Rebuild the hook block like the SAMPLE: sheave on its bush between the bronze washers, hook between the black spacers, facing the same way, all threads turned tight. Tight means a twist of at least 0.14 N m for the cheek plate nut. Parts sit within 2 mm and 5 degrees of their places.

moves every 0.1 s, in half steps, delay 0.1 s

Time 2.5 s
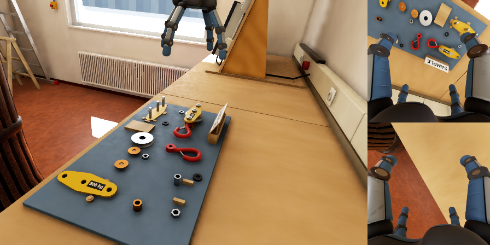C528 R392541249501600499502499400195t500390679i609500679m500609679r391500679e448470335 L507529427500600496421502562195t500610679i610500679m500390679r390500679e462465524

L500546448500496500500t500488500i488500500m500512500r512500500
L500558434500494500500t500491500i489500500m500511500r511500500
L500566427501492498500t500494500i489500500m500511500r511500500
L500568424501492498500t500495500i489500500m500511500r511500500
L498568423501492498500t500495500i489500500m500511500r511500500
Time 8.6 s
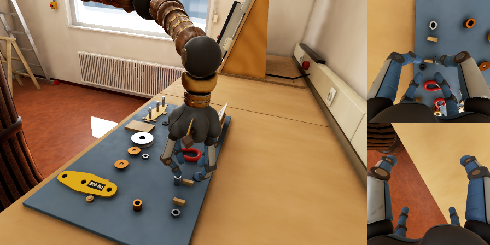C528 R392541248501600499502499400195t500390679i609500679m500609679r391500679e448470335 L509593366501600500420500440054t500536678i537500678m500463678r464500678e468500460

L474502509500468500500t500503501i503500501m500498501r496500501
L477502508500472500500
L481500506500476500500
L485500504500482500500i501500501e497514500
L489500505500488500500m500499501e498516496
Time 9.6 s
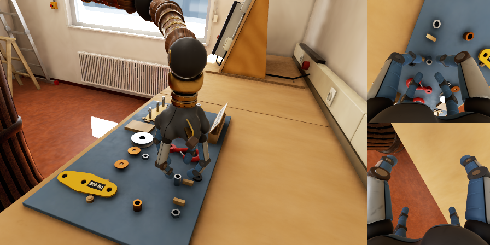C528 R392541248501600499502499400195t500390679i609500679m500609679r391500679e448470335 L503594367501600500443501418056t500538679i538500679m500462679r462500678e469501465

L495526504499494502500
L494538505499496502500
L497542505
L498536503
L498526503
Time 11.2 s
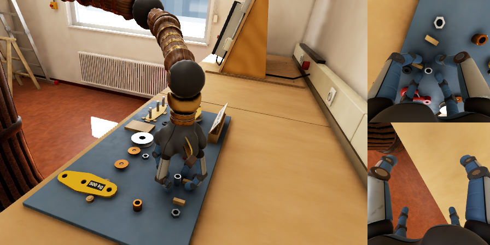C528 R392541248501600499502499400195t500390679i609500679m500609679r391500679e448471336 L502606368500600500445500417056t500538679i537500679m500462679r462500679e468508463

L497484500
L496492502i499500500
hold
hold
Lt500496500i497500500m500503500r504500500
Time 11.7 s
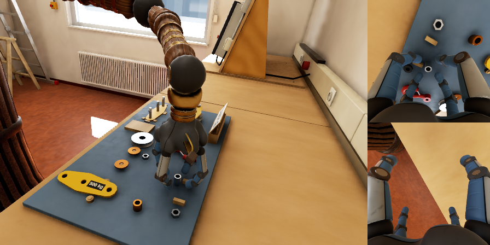C528 R392541248501600499502499400195t500390679i609500679m500609679r391500679e448470335 L502603367500600500445500417056t500538679i538500679m500462679r462500679e468506463

Lt500494500i495500500m500505500r506500500
Lt500494500i495500500
Lt500494500i494500500m500505500r506500500
Lt500494500i494500500m500505500r506500500
Lt500494500i494500500m500505500r506500500
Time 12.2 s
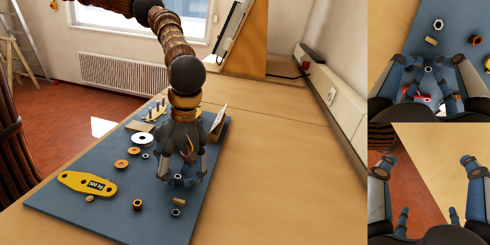C528 R392541248501600499502499400195t500390679i609500679m500609679r391500679e448470336 L502603367500600500445500417043t500530679i532500679m500468679r469500679e468506463

Lt500494500i494500500m500506500r506500500
Lt500494500i494500500m500506500r506500500
Lt500494500i494500500m500506500r506500500
Lt500494499i494500499m500506499r507500499
Lt500494499i494500499m500506499r507500499
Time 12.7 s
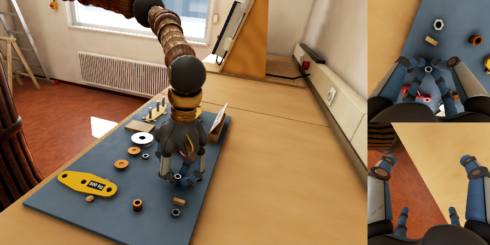C528 R392541248501600499502499400195t500390679i609500679m500609679r391500679e448470336 L502603367500600500445500417026t500521679i523500679m500476679r477500680e468506463

Lt500494500i494500500m500506500r507500500
Lt500495500i495500500r505500500
Lt500501500i498500500m500502500r506500500
Lt500497498i495500497m500505497r505500497
Lt500493496i490500494m500510494r510500494
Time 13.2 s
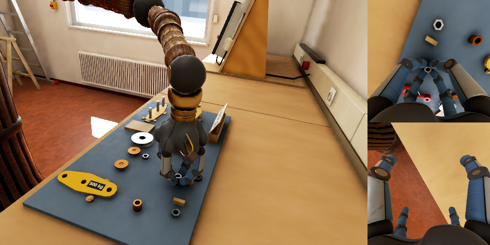C528 R392541248501600499502499400195t500390679i609500679m500609679r391500679e448470336 L502603367500600500445500417017t500517679i519500680m500480680r484500680e468506463

Lt500489494i484500491m499515491r515500490
hold
Lm500514492
Li485500491r513499492
hold
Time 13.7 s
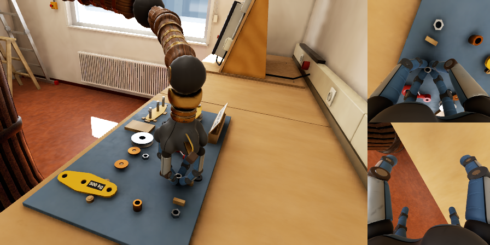C528 R392541248501600499502499400195t500390679i609500679m500609679r391500679e448470336 L502603367500600500445500417013t500514678i518500679m500482678r485501678e468506463

Lt500493496i487500493m501512494r511498494
hold
L498496503
L498480503
L498460503
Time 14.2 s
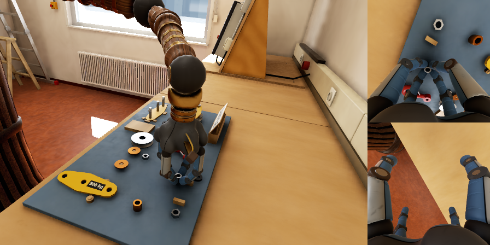C528 R392541248501600499502499400195t500390679i609500679m500609679r391500679e448470336 L502603367500600500445500417014t500514678i518500679m500481678r485500679e468506463

L498438510
L494428525t500492496i486500493m501513493r512499493
L489446558t500491495i485500492m501514492r513499492
L484472589m501515492
L481490607
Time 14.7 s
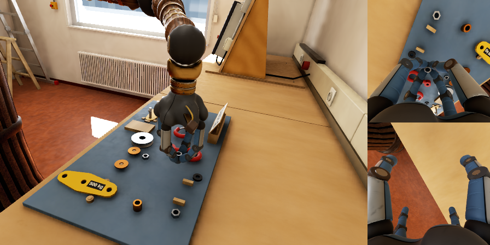C528 R392541248501600500502500400195t500390679i609500679m500609679r391500679e448470336 L501588375500600500445500417013t500514678i518500679m501481678r485500678e471498472

L482496609i484499491
L480498608
L480498606
L480498606
L481498607
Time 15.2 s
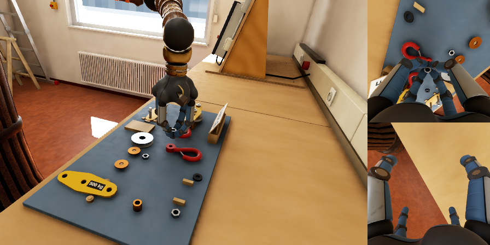C528 R392541249501600500502500400195t500390679i609500679m500609679r391500679e448470335 L496587404501600499444500417013t500514678i518500679m501481678r485500678e470494501

L482498609
L480500608e471500590
L481498607r512498493e466500591
L481498607e463498584
L481498607502498501500
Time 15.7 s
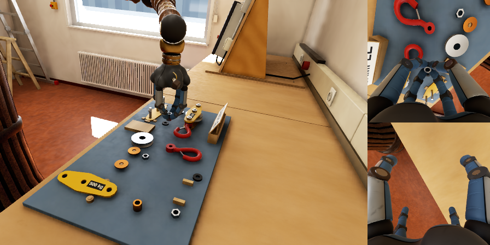C528 R392541249501600500502500400195t500390679i609500679m500609679r391500679e448470335 L492587434500600499445499417013t500514678i518500679m501481678r485500678e462492529

L480498606
L481496604
L481496604
L480496606
L480498606
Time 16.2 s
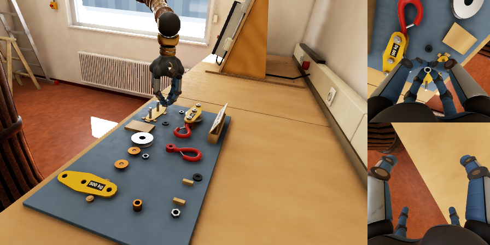C528 R392541249501600499502499400195t500390679i609500679m500609679r391500679e448470335 L487586463500600499445500416013t500514678i518500679m501481678r485500678e448488553

L483498605
L482498602e435496562
L482496592
L484498582
L489498561
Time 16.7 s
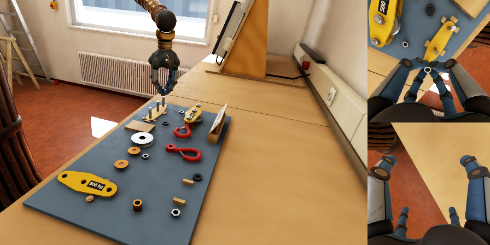C528 R392540249501600499502499400195t500390679i609500679m500609679r391500679e448470335 L482586490500600499445500416013t500514678i518500679m501481678r485500678e428485573

L492498539
L496498517
Lt501492496i483498491r511498494
hold
hold
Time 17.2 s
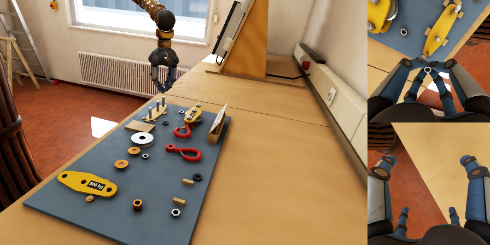C528 R392540249501600499502499400195t500390679i609500679m500609679r391500679e448470335 L481586498500600500445500416013t500514678i518500679m501481678r485500678e421484578

L496498499
hold
hold
L497498498
hold
hold
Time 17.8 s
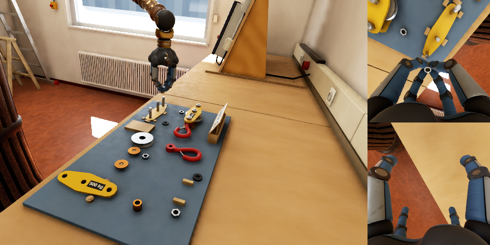C528 R392540249501600499502499400195t500390679i609500679m500609679r391500679e448470335 L481586498500600500445500416013t500514678i518499679m500481678r485500678e421483578

hold
L501502488
L505506479500502500500
L505510482
L504510488
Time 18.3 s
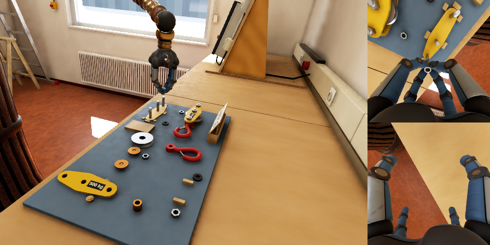C528 R392540249501600499502499400195t500390679i609500679m500609679r391500679e448470335 L482587495500600500444500417013t500514678i518499679m500481678r485500678e424484576

L500510493
L500510497
L497510500
L497510500
hold
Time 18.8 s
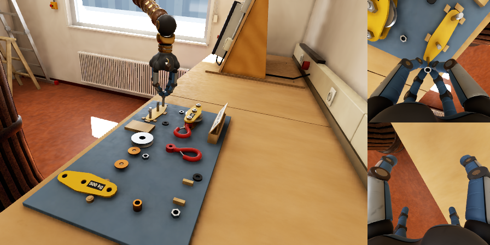C528 R392540249501600499502499400195t500390679i609500679m500609679r391500679e448470335 L483591494500600500444500417013t500514678i518499679m500481678r485500678e426486575

hold
hold
hold
hold
L498498499
Lt501492496i483499490m502516491r511498495
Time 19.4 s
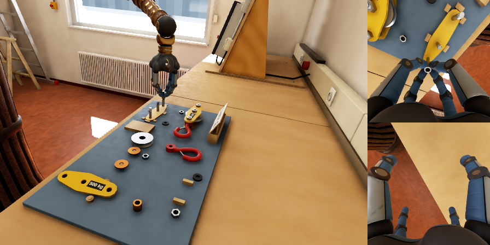C528 R392540249501600499502499400195t500390679i609500679m500609679r391500679e448470335 L483591494500600500444500417013t500514678i517499679m500481678r485500678e426487575

hold
hold
L498514499
L498530499
L498538499
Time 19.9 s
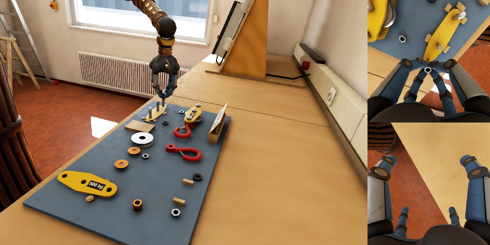C528 R392540249501600499502499400195t500390679i609500679m500609679r391500679e448470335 L483594494500600500444500417013t500514679i517499678m500481678r484500679e426488575

L498538499
L497530498
L498518499
L498508499
Lt501492495r512497493
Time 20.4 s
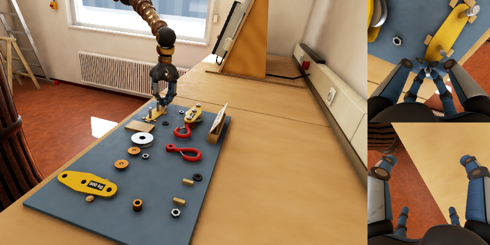C528 R392540249501600499502499400195t500390679i609500679m500609679r391500679e448470335 L483602494500600500444500417013t500514679i517499678m500481678r484500679e427493574

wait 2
Lt500496498i492500495m501508496r506499497
Lt500500501i499500500m500501500r500500501
Lt500501500i501500500m500499500r499500500
Lt500502500i502500500m500499500r498500500
Lt500502499i502500499m500498499r498500499
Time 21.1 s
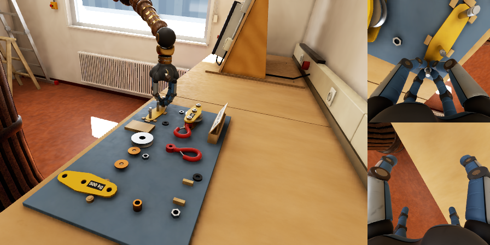C528 R392540249501600499502499400195t500390679i609500679m500609679r391500679e448470335 L483602494500600500444500417017t500516679i518499679m500479679r482500680e427493573

Lt500503499i503500499m500498499r498500499
Lt500508500i506500500m500493499r492500499
Li505500501r494500500
Lm500496501
Lm500501501
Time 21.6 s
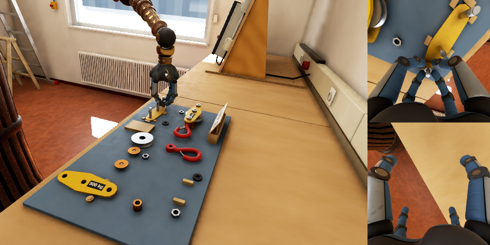C528 R392540249501600499502499400195t500390679i609500679m500609679r391500679e448470335 L483602494500600500444500417031t500524678i524499678m500473678r476500679e427493573

hold
hold
L498492499
L498482499
L496470499
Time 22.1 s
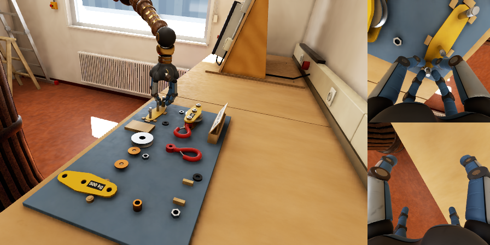C528 R392540249501600499502499400195t500390679i609500679m500609679r391500679e448470335 L483601493500600500444500417030t500524679i524499679m500475679r475500679e427493574

L496460499
L498458499
L498466499
L500478500
hold
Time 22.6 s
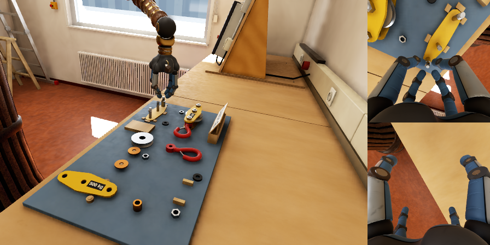C528 R392540249501600499502499400195t500390679i609500679m500609679r391500679e448470335 L483592493500600500444500417030t500524679i524499679m500475679r475500679e426487574

L497498500
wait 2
Lt500505502i507501503m500496502r494500502
Lt500525508i537501509m500476507r468500507
Lt500550508i582500502m500446507r418500502
Lt500571500i601500485m500430501r398500485
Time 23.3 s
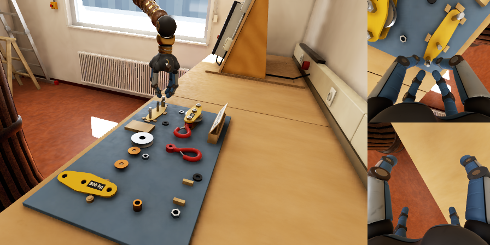C528 R392540249501600499502499400195t500390679i609500679m500609679r391500679e448470335 L483591494500600500444500417042t500531681i533500682m500470681r468500682e426486574

Li588500470m500442496r409500471
Lt500537492i545500477m500460492
Lt500517495i522500485r477500484
Lt500510497i510500492r492500493
hold
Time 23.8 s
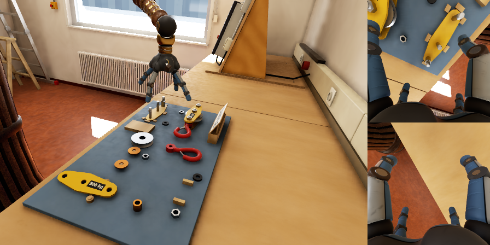C528 R392540249501600499502499400195t500390679i609500679m500609679r391500679e448470335 L483591494500600500444500417193t500607680i639500663m500394681r357500660e426486574

hold
L498478499t500488500m500505499e502498501
L498456499t500486500m500511499
L499436492500498500500t500488500m500511500
L503426478500496500500t500493500m500511500
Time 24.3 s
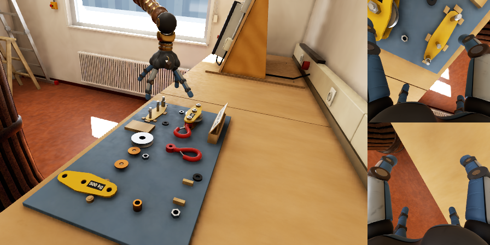C528 R392540249501600499502499400195t500390679i609500679m500609679r391500679e448470335 L483587493500600500444500417185t500601679i646500658m500396679r354500657e425484575

L515444447500488500500t500495500m500512500
L522472416500482500500t500495500m500511500
L527496402502480501500t500495500m500511500
L530510399502478501500t500493500m500511500
L527516399500478500500t500493500m500512500
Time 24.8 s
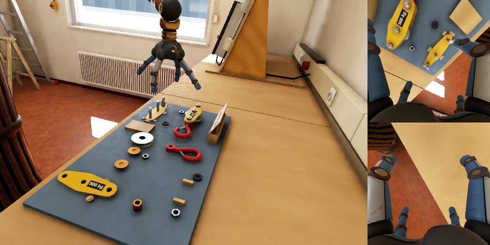C528 R392540249501600499502499400195t500390679i609500679m500609679r391500679e448470335 L488575477500600500455500411159t500592679i646500657m500413679r354500657e437479565

L524514400500480497500t500492500m500511500
L523514401500480497500t500492500m500512500
L524514402500478497500t500492500m500512500
L527514402498478499500t500492500m500512500e551532414
L527514402498480499500t500492500m500512500
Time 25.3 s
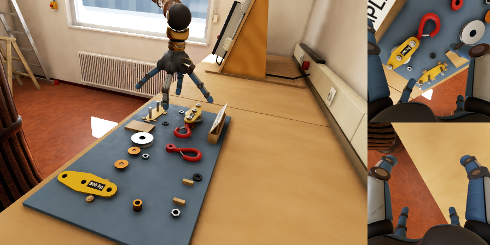C528 R392541249501600499502499400195t500390679i609500679m500609679r391500679e448470335 L496580449499600501476501403130t500580679i646500657m500430679r354500657e456484542

L527516402500480497500t500492500m500512500
L527514402500480497500t500491500m500512500
L526514404498480499500t500489500m500512500
L526514404498478496500t500488499m500513496
L526514404498478496500t500488500m500513492
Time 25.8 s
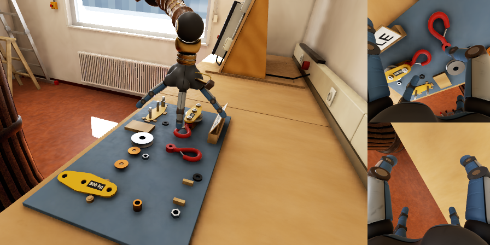C528 R392541248501600499502499400195t500390679i609500679m500609679r391500679e448470335 L504585421498600501496501400099t500566679i646500657m500448679r354500657e467491516

L526514404500480497500t500488500m500511489
L527514402500480497500t500488500m500511487
L527514402498478499500t500487495m500511491
L528514405497478498500t500487490m500504495
L525516408498480496500t500489488m500504498
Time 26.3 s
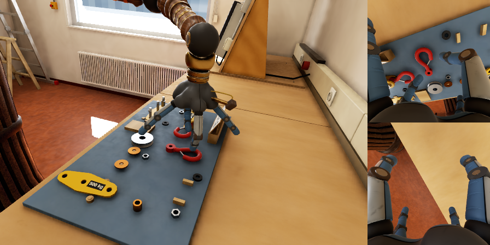C528 R392541248501600499502499400195t500390679i609500679m500609679r391500679e448470335 L512589393498600501517501401061t500547678i646500657m500466664r354500657e471496486

L523522421498482496500t500488488m500503499
L519530438500486497500t500491495m500502499
L511534466500492497500t500499502i497500502m500505498r502500502
L504530491t500504502i500501500m500501500r500500501
L502518504t500501498i501500500m500500501
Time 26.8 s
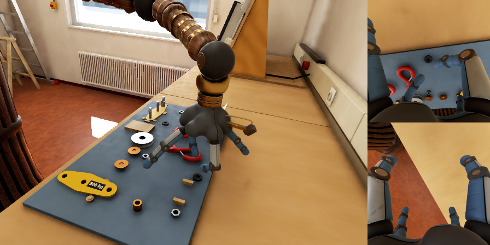C528 R392541248501600499502499400195t500390679i609500679m500609679r391500679e448470335 L517597373499600501532502405041t500531665i645500658m500471662r354500657e468502462

Lt500497495
Lt500495497
hold
Lm500501500
Lt500499500m501500500
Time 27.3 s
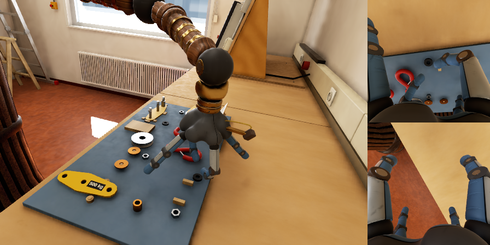C528 R392541249501600499502499400195t500390679i609500679m500609679r391500679e448470335 L518599373500600501532501405039t500530663i645500658m500471663r354500658e468503462

L497498505m500499500
Lm500499500
hold
hold
hold
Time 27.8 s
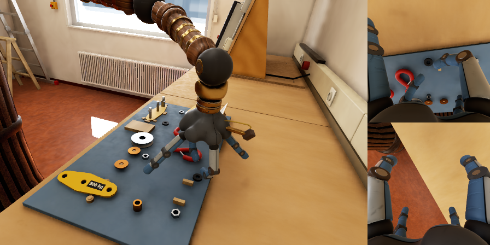C528 R392541249501600499502499400195t500390679i609500679m500609679r391500679e448470335 L517599373500600501532501405039t500529663i645500658m500471663r354500658e468503462

L498514503
L498532506498500499500
L497538508
L495534507
L495528504
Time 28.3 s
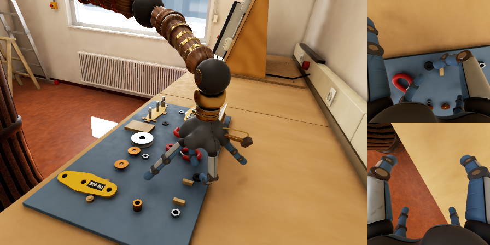C528 R392541248501600499502499400195t500390679i609500679m500609679r391500679e448470335 L518606374500600500532500405039t500529663i645500658m500471663r354500658e468506462

L498518503
hold
hold
hold
Lt500495500m500505500
hold
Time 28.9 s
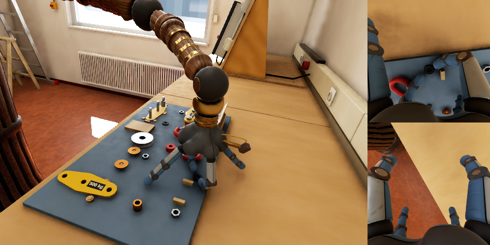C528 R392541248501600499502499400195t500390679i609500679m500609679r391500679e448470335 L517610374500600500532500405039t500529663i645500658m500471663r354500658e467509462

Lt500495500m500505500
Lt500495500m500505500
Lt500495500m500505500
Lt500495500m500505500
Lt500495500m500505500
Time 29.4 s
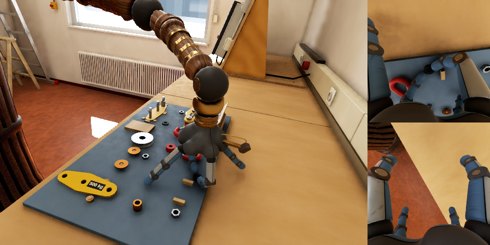C528 R392541248501600499502499400195t500390679i609500679m500609679r391500679e448470335 L517610374500600500532500405024t500521663i645500658m500478663r354500658e467509462

Lt500500499m500501499
Lt500498498i499500500m500504497r501500501
Lt500497497i496500503m500506495r505500504
Li493500506r508500507
Lt500496497i493500506m500506496r508500507
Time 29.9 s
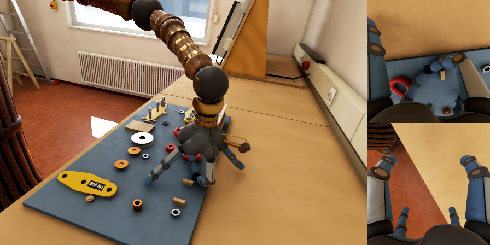C528 R392541248501600499502499400195t500390679i609500679m500609679r391500679e448470335 L517609374500600500532500405020t500520663i641500662m500480663r355500659e467509462

Li494500504r508500506
Li494500504r508500506
Li495500503r507500505
L499494502i493500504r508500505
L499482502i493500504m501506496
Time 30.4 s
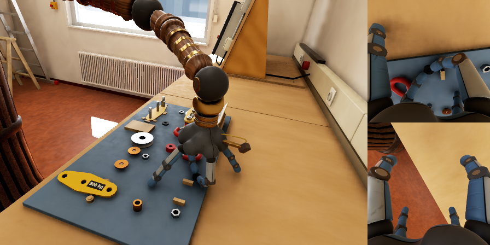C528 R392541248501600499502499400195t500390679i609500679m500609679r391500679e448470335 L517609374500600500532500405020t500520663i631500669m499480663r366500667e467509462

L498462503i493500504r506500504
L498440503i493500504r507500504
L493422510
L486408524
L472420547i498500501r503500501
